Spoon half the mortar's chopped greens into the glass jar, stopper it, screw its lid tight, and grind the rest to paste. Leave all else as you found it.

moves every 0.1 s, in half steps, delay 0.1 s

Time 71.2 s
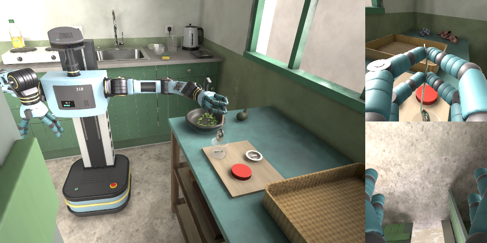C530 R364621430500600500599500516111t519434631i519566631m481566631r481434631e300580470 L541595444559500419419500441000t518506631i519493630m481492630r481505630e480618556

L471478529548480490500
L489510564551472508500
L500528584551468517500
L504536592553464521500
L505538595552464523500
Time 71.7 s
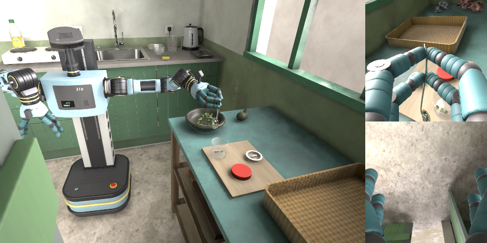C530 R364621430500600500599500516111t519434631i519566631m481566631r481434631e300580470 L539596456572529437431522431000t518506631i519493630m481492630r481505630e480617556

L505538595552462523500
L507540596552462523500
L508540594552462523500
L509542592552462523500
L506548586546464524500
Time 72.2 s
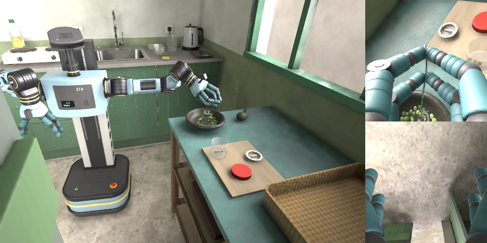C530 R364621430500600500599500516111t519434631i519566631m481566631r481434631e300580470 L541606477577558473445540427000t518506631i519493630m481492630r481505630e481615554

L507560577536468522500
L504574554516480519500
L505584534499488516500
L507574523494492510500
L511552523494492506500
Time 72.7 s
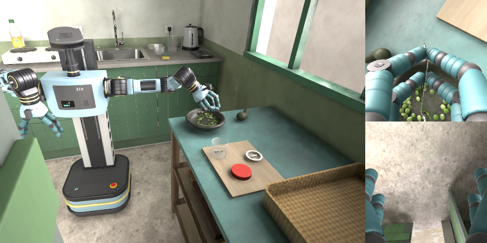C530 R364621430500600500599500516111t519434631i519566631m481566631r481434631e300580470 L542622488571570492450542424000t518506631i519493630m481492630r481505630e480617557

L520526533497488501500
L529510544500482500500e499510506
L536502553500478500500t501484491i500526483
L537498554500476500500
L536496553500474500500
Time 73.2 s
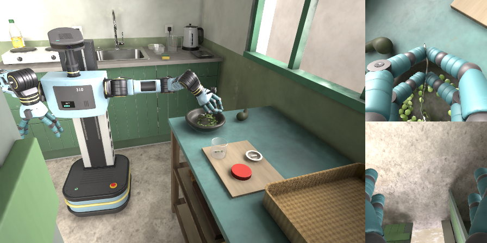C530 R364621430500600500599500516111t519434631i519566631m481566631r481434631e300581470 L550625498571570501461540417000t519506631i519493630m481492630r481505630e480619560

L533496549500474500500
L530498542500476500500
L527498536501476498500
L525498532501478498500
L524496529501478498500
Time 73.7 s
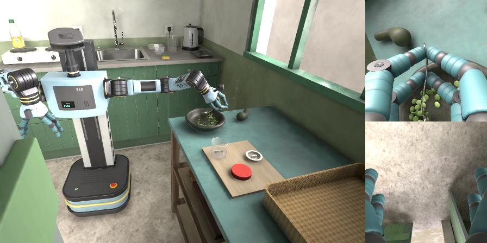C530 R364621430500600500599500516111t519434631i519566631m481566631r481434631e300581470 L556625506570571513475540412000t519506630i519493630m481492630r481505630e480618558

L522498530500478500500
L520498529500480500500
L512498526
L507496523
L501496517
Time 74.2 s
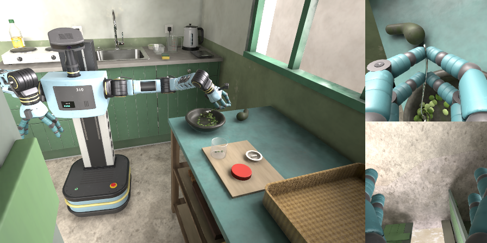C530 R364621430500600500599500516111t519434631i519566631m481566631r481434631e300581470 L560625512567571521486540410000t519506630i519493630m481492630r481505630e480617556

hold
hold
hold
hold
hold
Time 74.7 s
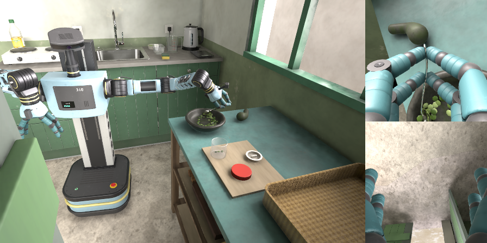C530 R364621430500600500599500516111t519434631i519566631m481566631r481434631e300581470 L560625513568571521486540410000t519506630i519493630m481492630r481505630e480617557

hold
hold
hold
hold
hold
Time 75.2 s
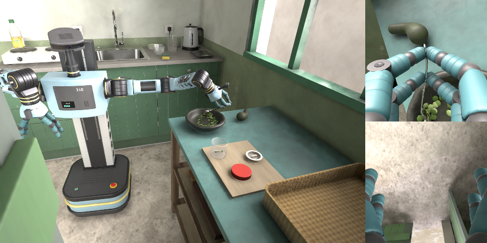C530 R364621430500600500599500516111t519434631i519566631m481566631r481434631e300581470 L560625513568571521486540410000t519506630i519493630m481492630r481505630e480617557

hold
hold
hold
hold
hold
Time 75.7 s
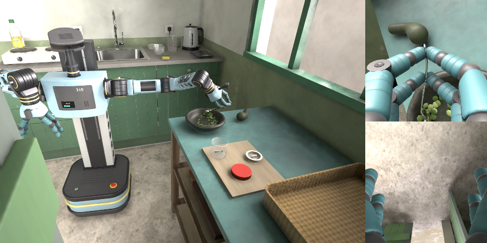C530 R364621430500600500599500516111t519434631i519566631m481566631r481434631e300581470 L560625513568571521486540410000t519506630i519493630m481492630r481505630e480617557

hold
hold
hold
hold
hold
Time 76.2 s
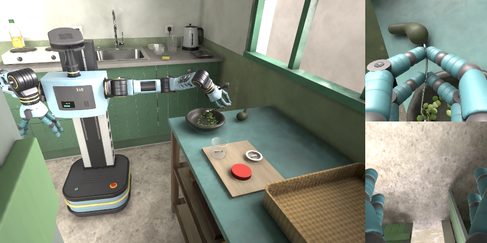C530 R364621430500600500599500516111t519434631i519566631m481566631r481434631e300581470 L560625513568571521486540410000t519506630i519493630m481492630r481505630e480617557

hold
hold
hold
hold
hold
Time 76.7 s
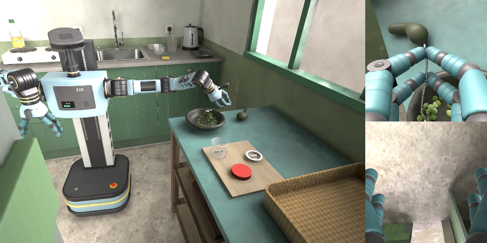C530 R364621430500600500599500516111t519434631i519566631m481566631r481434631e300581470 L560625513568571521486540410000t519506630i519493630m481492630r481505630e480617557

hold
hold
hold
hold
hold
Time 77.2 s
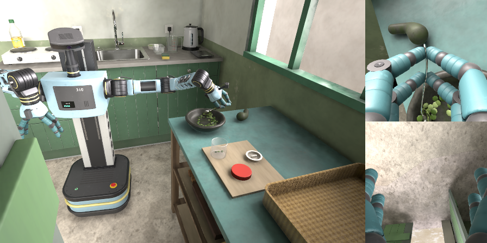C530 R364621430500600500599500516111t519434631i519566631m481566631r481434631e300581470 L560625513568571521486540410000t519506630i519493630m481492630r481505630e480617557

Lt499484492i501526483m501525485
hold
hold
hold
hold
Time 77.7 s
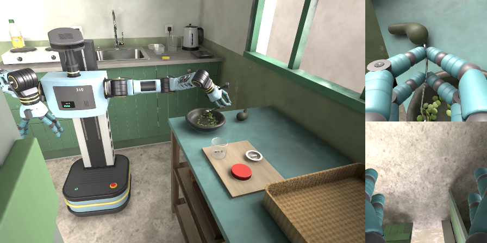C530 R364621430500600500599500516111t519434631i519566631m481566631r481434631e300581470 L560625513568571521486540410000t518506631i519493630m481492630r481505630e480617557

hold
hold
hold
L497498501503500499500
L496502495508500498500
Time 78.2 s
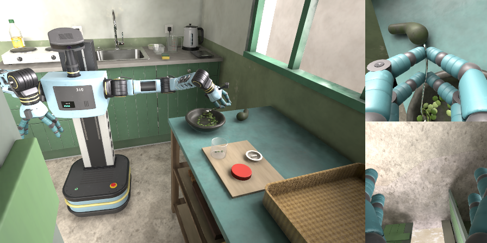C530 R364621430500600500599500516111t519434631i519566631m481566631r481434631e300581470 L560625513568571521486541410000t518506631i519493630m481492630r481505630e480617557

L497506489517500499500
L496510483522500499500
L497512482524500499500
L497512482524500499500
L497512482524500499500
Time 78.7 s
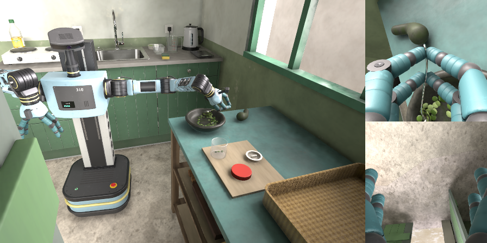C530 R364621430500600500599500516111t519434631i519566631m481566631r481434631e300581470 L560628509568565533487555418000t518506631i519493630m481492630r481505630e481616552

L497510482525500497500
L495512481525500497500
L497512482527500498500
L495516481532500498500
L496518479536502499500
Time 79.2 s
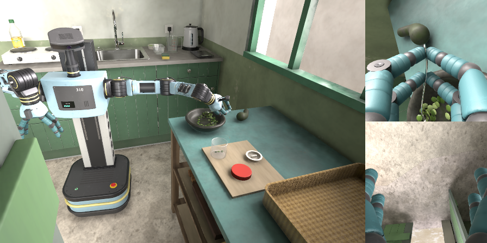C530 R364621430500600500599500516111t519434631i519566631m481566631r481434631e300581470 L560631505569556546488571431000t518506631i519493630m481492630r481505631e481615544

L496518479539502498500
L498516480543500498500
L496510479546500498500
L495500478553500498500
L493490477556500497500
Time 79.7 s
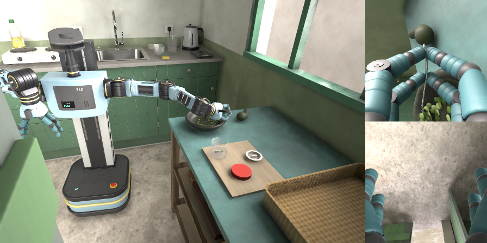C530 R364621430500600500599500516111t519434631i519566631m481566631r481434631e300581470 L560634501570539560489589455000t518506631i519493630m481493630r481505631e480616532

L494482475556500497500t500485492r501472481
L494478475551500496500
L497480482536500499500
L496488491
L497494498507502500500
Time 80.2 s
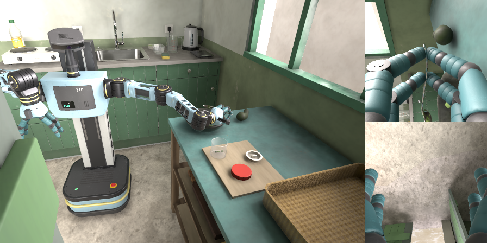C530 R364621430500600500599500516111t519434631i519566631m481566631r481434631e300581470 L559630496570517570490599486000t518506631i519493630m481493630r481505631e476617521

hold
hold
hold
hold
hold
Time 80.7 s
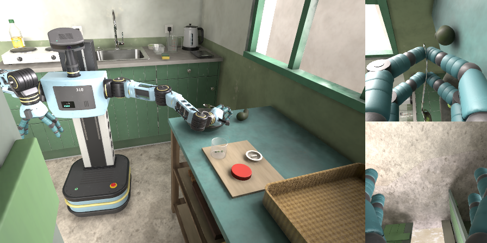C530 R364621430500600500599500516111t519434631i519566631m481566631r481434631e300581470 L559630496570516569490599487000t518506631i519493630m481493630r481505631e476617521

L491484492482508503500
L483470478464518509500
L477458469450524512500e515470549
L475454468446526511500
L475456468445526513500
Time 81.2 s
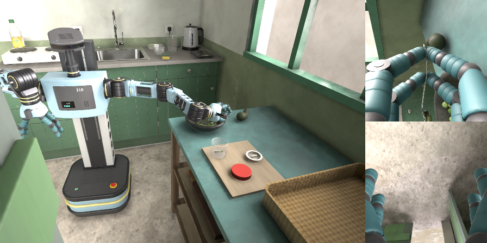C530 R364621430500600500599500516111t519434631i519566631m481566631r481434631e300581470 L556625491577535554482592465000t518506631i519493630m481493630r481505631e479613529

L477458469445528513500
L477466472445528513500
L481478474448526512500
L482514472463518507500
L483546471479510504500
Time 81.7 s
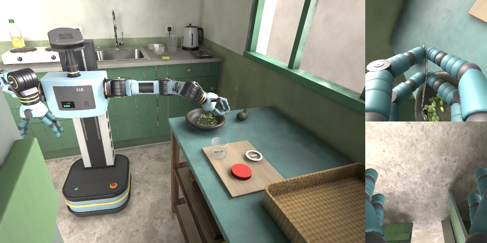C530 R364621430500600500599500516111t519434631i519566631m481566631r481434631e300581470 L552622483580557520465570438000t518506631i519493630m481493630r481505631e481613540

L488560478
L494554494
L502534520500502500500
L512518542503502499500
L516508554504504500500
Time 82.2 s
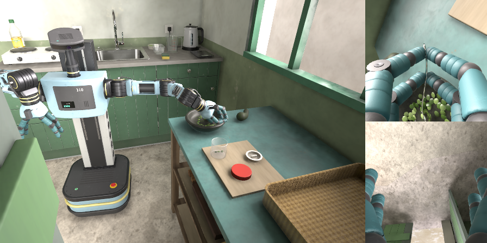C530 R364621430500600500599500516111t519434631i519566631m481566631r481434631e300581470 L552631484580557518465570438000t518506631i519493630m481493630r481505631e481615544

L518506555507504500500
L513506548508504498500
L509506536510504495500
L506506525513502494500
L504506517516502493500
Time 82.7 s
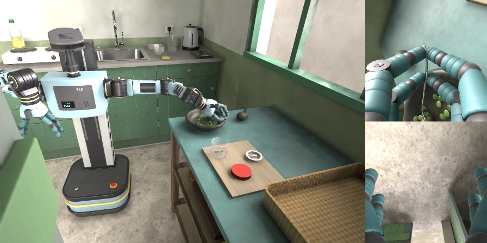C530 R364621430500600500599500516111t519434631i519566631m481566631r481434631e300581470 L555633493582554519464574443000t518506631i519493630m481493630r481505631e481617552

L500506507522500490500
L496506500527500486500
L494506494533500485500
L494502491534500483500
L491494485539500482500
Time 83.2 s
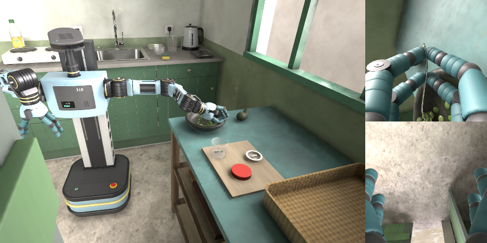C530 R364621430500600500599500516111t519434631i519566631m481566631r481434631e300581470 L555634493586541529472587460000t518506631i519493630m481493630r481505631e481617549

L488486478542500481500
L483480473546500479500
L483478473546500479500
L488484481533500485500
hold
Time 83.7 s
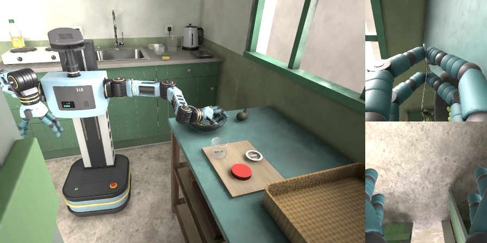C530 R364621430500600500599500516111t519434631i519566631m481566631r481434631e300581470 L553630488591518538485598489000t518506631i519493630m481493630r481505631e481618541

L497494498
hold
hold
hold
hold
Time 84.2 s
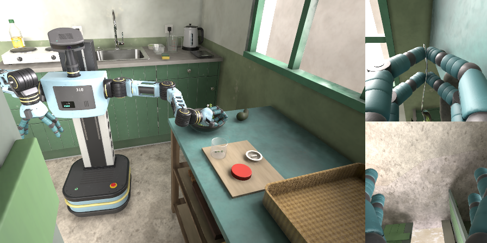C530 R364621430500600500599500516111t519434631i519566631m481566631r481434631e300581470 L553630488591516539486599491000t518506631i519493630m481493630r481505631e481618540

L496492500517500492500
L495486497534500483500
L493482496546500479500
L493482493547502477500e499500486
L488482485543508480500
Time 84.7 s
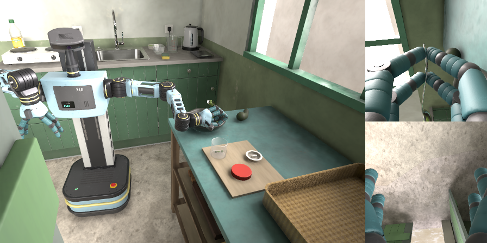C530 R364621430500600500599500516111t519434631i519566631m481566631r481434631e300581470 L552627487592498540496599514000t518506631i519493630m481493630r481505631e481619538

L480484476534514483500
L464492455521526492500
L453496436507538500500
L444500423499548506500
L440502418495550509500
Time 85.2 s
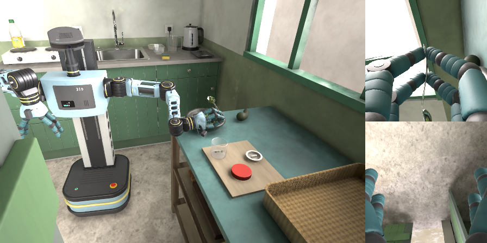C530 R364621430500600500599500516111t519434631i519566631m481566631r481434631e300580470 L545626476597488519506596527000t518506631i519493630m481493630r481505631e481618540

L441502417495552509500
L442504415496552510500
L440504414495552511500
L440504414495552511500
L439502416494552510500
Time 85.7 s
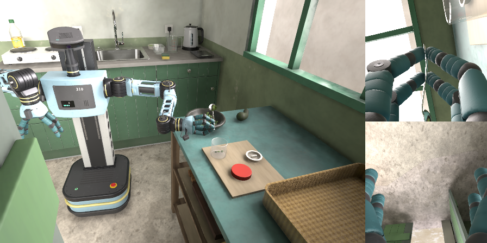C530 R364621430500600500599500516111t519434631i519566631m481566631r481434631e300580470 L533627456598495482508597521000t518506631i519493630m481493630r481505631e481618542

L441502417494552510500
L442504415494552510500
L442504415495552509500
L442504415495552509500
L442504415495552511500
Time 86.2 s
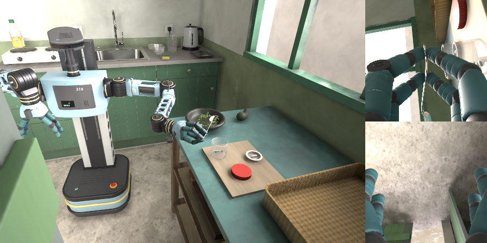C530 R364621430500600500599500516111t519434631i519566631m481566631r481434631e300580470 L520629435583501445508599513000t518506631i519493630m481493630r481505631e481618542

L444502416495554511500
L446498420493552512500
L461486441485540517500
L479472466479528527500
L497458489471516536500
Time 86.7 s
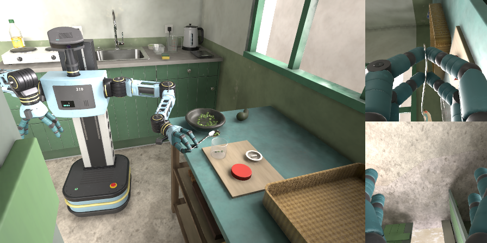C530 R364621430500600500599500516111t519434631i519566631m481566631r481434631e300580470 L511627421563503423498600503000t518506631i519493630m481493630r481505631e481618540

L509446505467508543500
L513440513464502544500
L514440516464502544500
L517440515464500544500
L518440516463500545500
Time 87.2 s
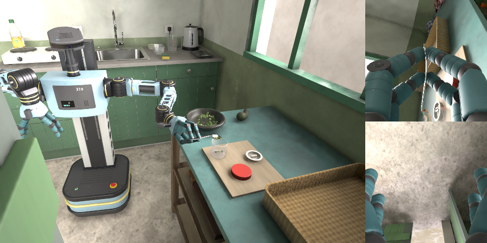C530 R364621430500600500599500516111t519434631i519566631m481566631r481434631e300580470 L514617423561503420469593480000t518506631i519493630m481493630r481505631e481617544

L519442519463500545500
L521446523464500544500
L532450529466500545500
L540456534466500545500
L546462540463500545500
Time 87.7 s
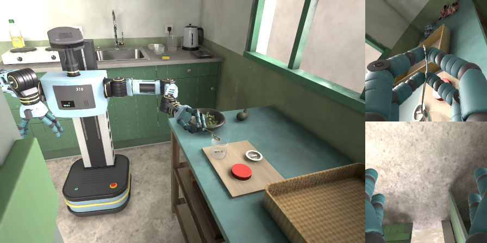C530 R364621430500600500599500516111t519434631i519566631m481566631r481434631e300580470 L520606428560502420440568458000t518506631i519493630m481493630r481505631e481616548

L548464541463500545500e499506525
L549466542463500545500r501472480e500506523
L553468544463500545500e500508523
L557476549461500549500e500506526
Re503504499 L563484555459500552500e498510527
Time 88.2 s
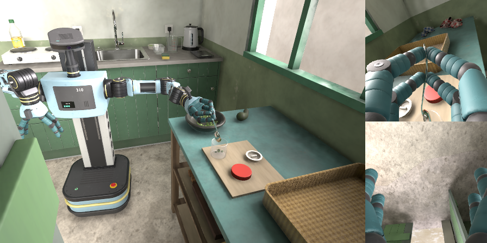C530 R364621430500600500599500516111t519434631i519566631m481566631r481434631e300581470 L532600437559501419423530444000t518506631i519493630m481492630r481505630e481617554

L568490558458500554500
L564492556459500552500
L546494540471500536500
L522494521484500518500
hold
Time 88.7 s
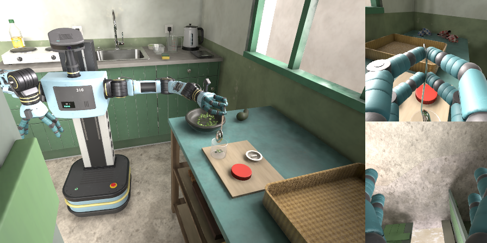C530 R364621430500600500599500516111t519434631i519566631m481566631r481434631e300581470 L543598446559499419419490442000t518506631i519493630m481492630r481505630e480618558

hold
hold
L498498503
hold
L490490496505500496500
